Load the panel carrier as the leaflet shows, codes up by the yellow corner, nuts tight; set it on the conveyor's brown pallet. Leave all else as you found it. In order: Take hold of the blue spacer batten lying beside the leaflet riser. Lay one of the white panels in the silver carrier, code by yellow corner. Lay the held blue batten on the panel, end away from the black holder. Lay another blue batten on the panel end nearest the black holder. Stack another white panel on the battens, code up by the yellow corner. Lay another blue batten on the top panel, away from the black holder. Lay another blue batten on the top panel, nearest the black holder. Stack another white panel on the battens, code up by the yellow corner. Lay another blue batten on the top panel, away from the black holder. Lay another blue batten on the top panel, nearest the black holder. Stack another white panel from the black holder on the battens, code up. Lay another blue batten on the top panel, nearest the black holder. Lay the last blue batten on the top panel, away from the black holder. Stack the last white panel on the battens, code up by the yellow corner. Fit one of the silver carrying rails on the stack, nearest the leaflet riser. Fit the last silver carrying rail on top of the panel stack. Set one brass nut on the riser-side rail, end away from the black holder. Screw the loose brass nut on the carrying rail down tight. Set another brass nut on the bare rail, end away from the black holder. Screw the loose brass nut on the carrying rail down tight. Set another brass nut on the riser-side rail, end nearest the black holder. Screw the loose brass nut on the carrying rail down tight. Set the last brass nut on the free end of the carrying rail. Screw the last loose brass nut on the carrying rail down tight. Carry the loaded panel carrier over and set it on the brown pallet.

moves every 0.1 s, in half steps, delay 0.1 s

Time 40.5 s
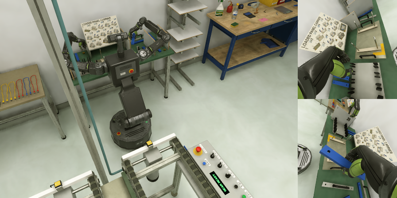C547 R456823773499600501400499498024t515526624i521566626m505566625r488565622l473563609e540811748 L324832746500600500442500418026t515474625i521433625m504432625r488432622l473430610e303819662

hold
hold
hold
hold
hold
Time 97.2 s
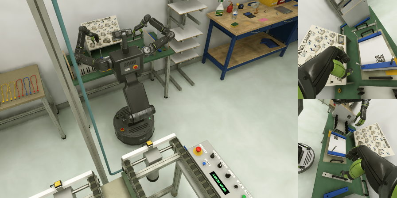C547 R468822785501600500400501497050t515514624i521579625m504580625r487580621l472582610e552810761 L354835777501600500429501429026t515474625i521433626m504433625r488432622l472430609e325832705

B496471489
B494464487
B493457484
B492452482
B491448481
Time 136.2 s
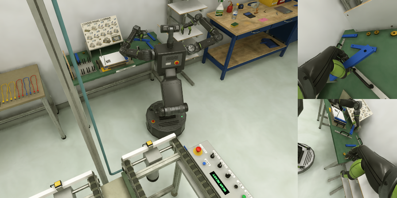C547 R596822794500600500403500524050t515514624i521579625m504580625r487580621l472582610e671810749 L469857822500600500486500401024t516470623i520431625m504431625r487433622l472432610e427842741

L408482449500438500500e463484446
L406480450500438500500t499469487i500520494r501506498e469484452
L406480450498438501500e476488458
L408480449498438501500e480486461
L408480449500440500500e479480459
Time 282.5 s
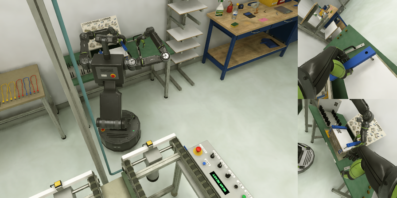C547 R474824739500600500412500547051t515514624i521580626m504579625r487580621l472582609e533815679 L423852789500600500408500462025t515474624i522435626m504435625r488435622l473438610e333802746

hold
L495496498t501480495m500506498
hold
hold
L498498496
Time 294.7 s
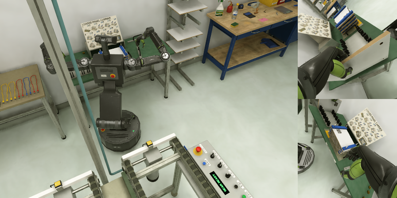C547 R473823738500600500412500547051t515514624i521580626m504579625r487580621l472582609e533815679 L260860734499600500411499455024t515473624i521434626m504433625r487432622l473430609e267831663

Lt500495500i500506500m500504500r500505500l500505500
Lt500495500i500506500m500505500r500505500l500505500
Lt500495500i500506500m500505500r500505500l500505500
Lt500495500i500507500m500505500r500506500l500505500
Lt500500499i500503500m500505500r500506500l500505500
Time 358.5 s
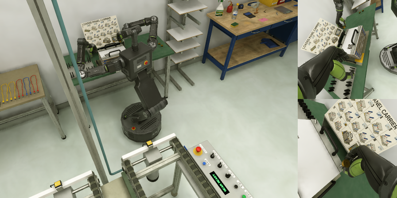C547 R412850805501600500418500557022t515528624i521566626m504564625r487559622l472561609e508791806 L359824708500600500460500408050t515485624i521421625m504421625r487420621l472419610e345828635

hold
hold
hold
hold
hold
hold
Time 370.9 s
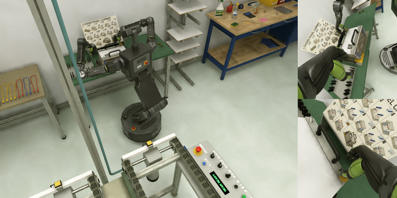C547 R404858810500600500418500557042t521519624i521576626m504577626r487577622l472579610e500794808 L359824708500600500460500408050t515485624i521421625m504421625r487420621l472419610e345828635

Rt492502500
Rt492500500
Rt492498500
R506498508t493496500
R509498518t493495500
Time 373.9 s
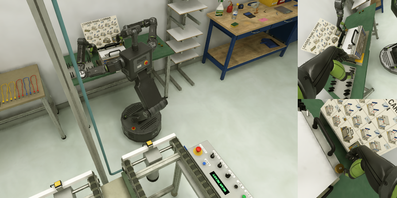C547 R412858811500600500418500557042t509519623i521576626m504577626r487577622l472579610e507795808 L360823709500600500460500408050t515485624i521421625m504421625r487420621l472419610e345828635

R482498473t508495501
R474498485t506500501
R472498496t504503501
R477500507t501505500
R483498518t499507500
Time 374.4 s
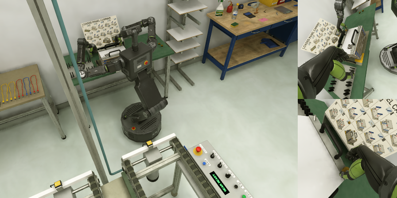C547 R406858807500600500418500557050t518511625i521576626m504577626r487577622l472579610e501795808 L360824708500600500460500408050t515485624i521421625m504421625r487420621l472419610e345828635

R493498525t497507499
R501498530t495507499
R512498530t493507499
R524500527t490506499
R533500521t488502500e526500500
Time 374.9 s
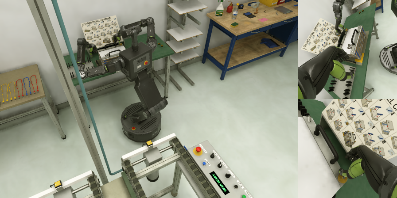C547 R404858812500600500418500558040t524521624i521576626m504577626r487577622l472579610e502796808 L359824708500600500460500408050t515485624i521421625m504421625r487420621l472419610e345828635

R536502509t486497500
R534500493t492493501
R525498481t496493500
R515498474t501495501
R505498470t505498501
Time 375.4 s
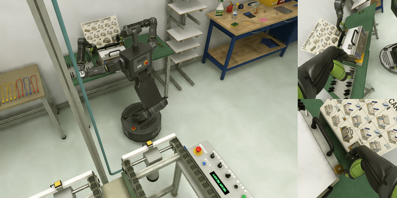C547 R412858812500600500418500557043t509519624i521576626m504577626r487577622l472579610e508796808 L360823709500600500460500408050t515485624i521421625m504421625r487420621l472419610e345828635

R493498473t507499501
R482498477t507501500
R474498485t509503500
R470498495t507506500
R471498508t505509499
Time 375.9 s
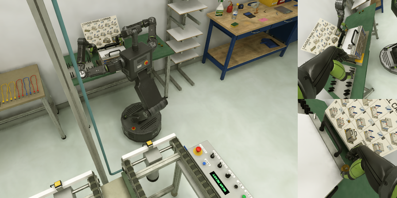C547 R408859807500600500418500557050t516511625i521576626m504577626r487577622l472579610e502795808 L360823709500600500460500408050t515485624i521421625m504421625r487420621l472419610e345828635

R480498519t501507499e480496498
R491498525t498504499
R503496529t497502500
R513498527t496500500
R523498523t495498501
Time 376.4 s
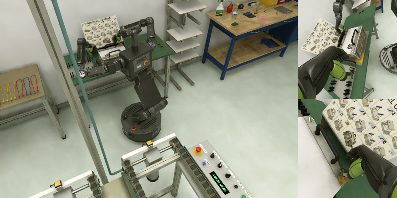C547 R404858812500600500418500557039t520522624i521576626m504577626r487577622l472579610e500795808 L359824708500600500460500408050t515485624i521421625m504421625r487420621l472419610e345828635

R530500516t493495501
R533500502t495494501
R535502490t495491501
R528500478t499491500
R516500472t501490500
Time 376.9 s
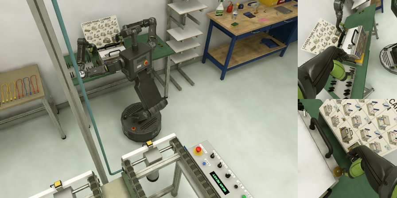C547 R411859814500600500418500557041t512520624i521576626m504577626r487577622l472579610e508797808 L360824709500600500460500408050t515485624i521421625m504421625r487420621l472419610e345828635

R502496469t502494500
R501496471t503498500
R512498478t503502500e505490496
R517498484t502504500
R514498492t501504500
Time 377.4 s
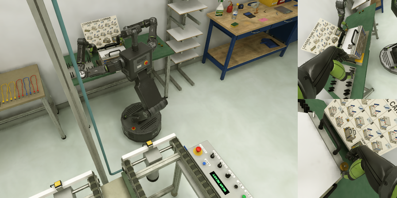C547 R413858807500600500418500557047t514514624i521576626m504577626r487577622l472579610e509795808 L359824709500600500460500408050t515485624i521421625m504421625r487420621l472419610e345828635

hold
hold
hold
R497498499t500505500i500493499m500494499r500494500l500497500
R497498497
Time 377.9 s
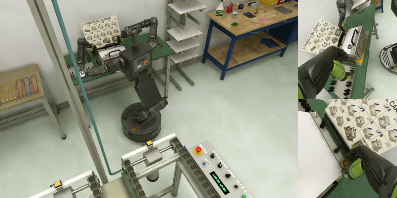C547 R414859806500600500418500557044t515517624i521576626m504576626r487577622l472579610e509795808 L360824709500600500460500408050t515485624i521421625m504421625r487420621l472419610e345828635

Ri500494500m500495500r500494500l500497500
R502500499t500504500i500496500m500496500r500494500l500497500
Ri500496500m500496500r500494500l500497500
R502498499t500504500i500495500m500495500r500494500l500496500
Rt500504500i500495500m500496500r500494500l500496500
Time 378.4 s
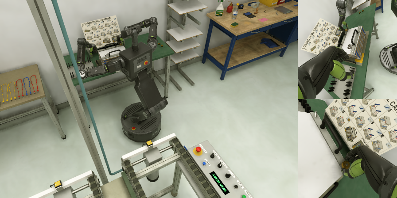C547 R414859806500600500418500557029t515523624i521566625m504568625r487566622l472573610e508795808 L360824709500600500460500408050t515485624i521421625m504421625r487420621l472419610e345828635

Rt500504500i500495500m500496500r500494500l500496500
Rt500499500i500495500m500495500r500494499l500495500
R502498499500508500500i500499500r500494499l500495500
R502500499500544500500t501510498i499495498m500499499r500498500l500491500e469504504
R501500497500578500500t503529491i499487495m500495497
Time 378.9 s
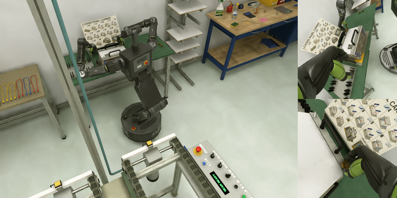C547 R413858806500600500422500563025t515523625i521562626m504563626r487557621l472566610e505795808 L360824709500600500460500408050t515485624i521421625m504421625r487420621l472419610e345828635

R501498497500562500500t505542482i499479491m500490495
R502498499500526500500t508544479i499476490m501487495
Rt510543479i498476490m501485494r500499500l500499500
R502496504i495481491m501483493
R500496504500504500500t511541479i492484492m501481492
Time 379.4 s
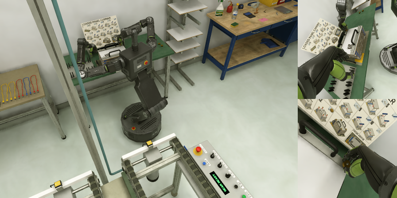C547 R414859805500600500449500586016t511530623i527556624m504566626r487557622l472559610e498794808 L360824708500600500460500408050t515485624i521421625m504421625r487420621l472419610e345828635

R502498504498542501500i493483492
R501498502498580501500e426482483
R503498501499566498500t512541479i496480491
R508498499
R510498498500506500500
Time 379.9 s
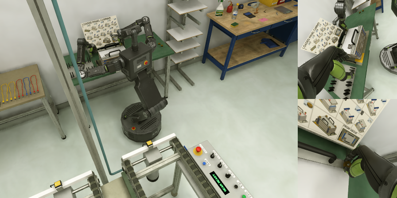C547 R412859806500600500487500599018t511530623i520559625m504566626r487557622l472559610e487791805 L359824709500600500460500408050t515485624i521421625m504421625r487420621l472419610e345828635

hold
Rt512540479
R507498497499504498500
R504500498497542499500
R502500499496580500500t510539480i499476489e426498478
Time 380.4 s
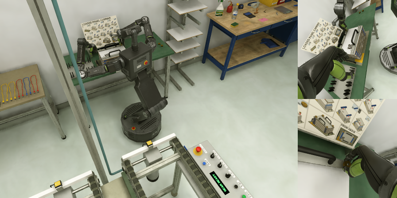C547 R413859806499600501493499600018t515531623i520561625m504566626r487557622l472559610e484791804 L360824709500600500460500408050t515485624i521421625m504421625r487420621l472419610e345828635

R501500497497566499500
hold
R503500497497506499500m500479490
hold
R501500497498506501500
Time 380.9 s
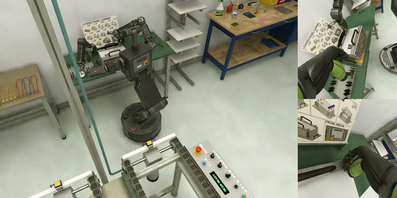C547 R413858806500600501529499596017t514531623i525558625m505567626r487557622l472559610e477791802 L360824709500600500460500408050t515485624i521421625m504421625r487420621l472419610e345828635

R501500497498542501500
R502500499498580501500t512539480m500478490e441496472
R501500497497566499500
Rt498528484i496483492m500481494r500497500l500497500
Rt497521488
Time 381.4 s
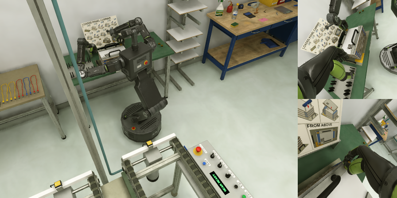C547 R413859808501600501565499576000t524549617i523553623m506565625r487557622l472559610e469791798 L359824709500600500460500408050t515485624i521421625m504421625r487420621l472419610e345828635

Ri497481491l500497499
R502498484498500501500t497522487i498478490m499482493r501496499l500497499
Rm499481492
R502500484t498521487m500481493
Rt496512493i500485493m500487495r500501500l499504501
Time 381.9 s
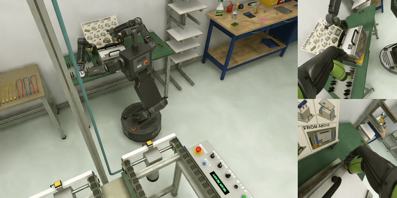C547 R413858808500600502566498575000t523550618i519556625m504564626r487555623l472554609e469791798 L360824709500600500460500408050t515485624i521421625m504421625r487420621l472419610e345828635

Rt493489503i501504499m500501498r500508500l499514502
Rt492470506i501518500m499510498r499519500l498520501
Rt492467507i501517501m499511499r500516500l500517500
Rt489462508i501515501m499511500r501510499l501509499
Rt489470502m500505500r501506499l502506499
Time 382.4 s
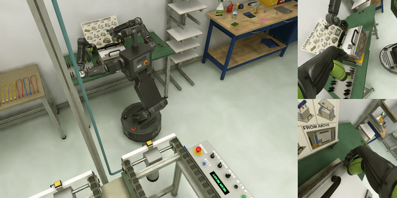C547 R413858806500600501566499575031t519527623i520572625m504574625r487572623l471575610e468791798 L360823708500600500460500408050t515485624i521421625m504421625r487420621l472419610e345828635

R501500502498500501500t497493500m500501500
Rt501503500
hold
R503498501500494500500
R502496499500458500500t501502500e524486505
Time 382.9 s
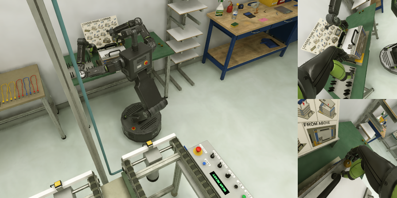C547 R413859806500600500565500576046t514516624i521577626m504577625r487577622l473579609e469791798 L360824709500600500460500408050t515485624i521421625m504421625r487420621l472419610e345828635

R502496499501416502500
R506496498501394502500
R505498496501392502500e584498526
R503496497503430501500
hold
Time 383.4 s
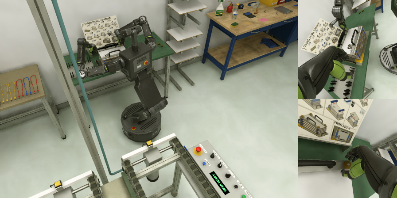C547 R413859806500600500493500600044t515517624i521577626m504577625r487577622l473579609e486788803 L360823709500600500460500408050t515485624i521421625m504421625r487420621l472419610e345828635

R499498498500496500500
hold
hold
hold
hold
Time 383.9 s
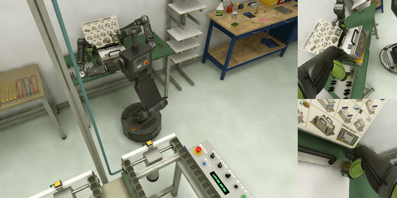C547 R412859806500600500488500599044t515517624i521577626m504577625r487577622l473579609e486788803 L359824708500600500460500408050t515485624i521421625m504421625r487420621l472419610e345828635

R505498502
R505500502
R504500500
hold
hold
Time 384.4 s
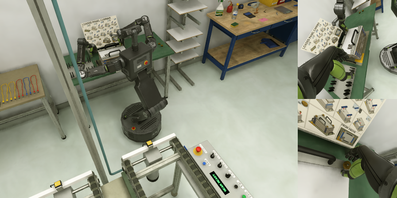C547 R413859806500600500488500599044t515517624i521577626m504577625r487577622l473579609e486789804 L360824708500600500460500408050t515485624i521421625m504421625r487420621l472419610e345828635

Rt500505500i500494500m500495500r500495500l500495500
hold
Rt500505500i500494500m500495500r500495500
Rt500504500i500494500m500495500r500495500l500495500
Rt500504500i500494500m500495500r500495500l500495500
Rt500504500i500494500m500495500r500495500l500495500
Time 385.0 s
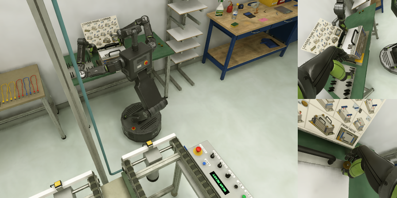C547 R413859806500600500488500599029t515524625i521567626m504568625r487569622l473571609e486789804 L360824708500600500460500408050t515485624i521421625m504421625r487420621l472419610e345828635

Rt500505500i500494500m500495500r500495500l500495500
Rt500505500i500494500m501500500r500495500l500495500
Rt500505500i500494500r500495500l500495500
Rt500507499i500496499m500497499r500494500l500493500
Rt502521493i499489495m500491497
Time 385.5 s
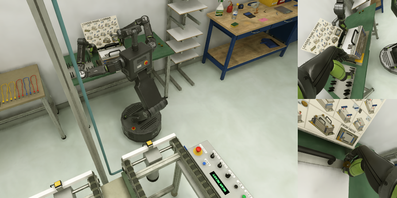C547 R413859806500600500488500599021t515528625i521561626m504568626r487561622l473563609e486788804 L360824708500600500460500408050t515485624i521421625m504421625r487420621l472419610e345828635

Rt503528489i499485494m500489497
Rt503530487i499485494m500488496
Rt503532485i499484493m501486495
Rt503534483i499483493m501484494
Rt503537480i499482491m501483493r500499500
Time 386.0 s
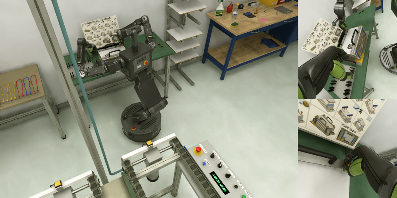C547 R412859806500600500487500599012t518534623i521556624m504567626r487558622l473559609e486789804 L359824708500600500460500408050t515485624i521421625m504421625r487420621l472419610e345828635

Rm501482493
R508498503498522501500t502537480i499481492m501480492r500495499l500498500
R506498504498566501500i499482492e443496482
R507498501499580498500t501533481i500481491m500483494r501496499l500497500
R510498492499548498500t499522487i501480491m500485495r501497500l500497500
Rt499522487m500486495r501494497
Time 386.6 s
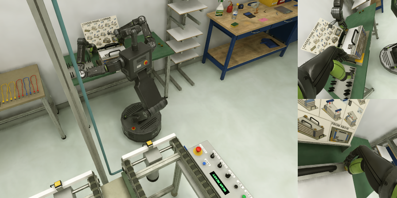C547 R412859808500600501527499596000t522550617i520555624m504562625r487556622l473557609e477788801 L359824709500600500460500408050t515485624i521421625m504421625r487420621l472419610e345828635

R505498487t499522486i499477489m501485494r501493497l500498500
Rt498523485i498475488m501484493l500498500
R503500492497522499500i498474488m501483493l500498500
R503500497497566499500
R502502495497578499500l500499500e445516482
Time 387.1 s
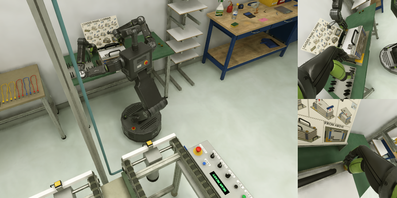C547 R413858808500600501541500591000t524552618i521557626m505561626r488554621l473553609e473790800 L360823709500600500460500408050t515485624i521421625m504421625r487420621l472419610e345828635

R500500489498546501500t498524485i498473487l500499500
Rm500485494l500499500
Rl500499500
Ri498472486r501495498l500499500
R499500487t498520488i498474488m500488494r501497498l499501500
